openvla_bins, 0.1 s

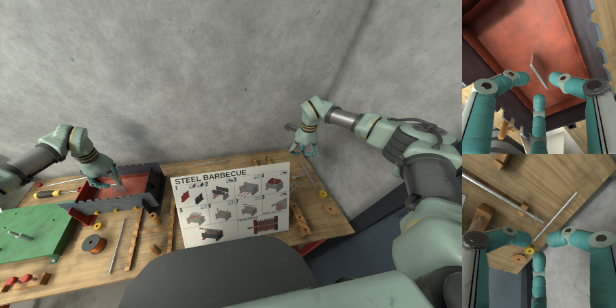R 329 -3 745, 15 66 74, 95 -30 8, 23, tips 0 -19 132, 17 10 132, -17 10 132. L -485 115 658, 0 69 73, -15 -72 68, 32, tips 0 24 146, 20 -12 146, -21 -12 147. Base. Camera 1521, 0 -69 -72

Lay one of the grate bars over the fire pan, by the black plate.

136 128 136 129 131 132 42 128 128 128 128 128 128 128 128 128 128 128 128 128 128 128 58 128 128 128 128 128 128 128 128 128 128 128 128
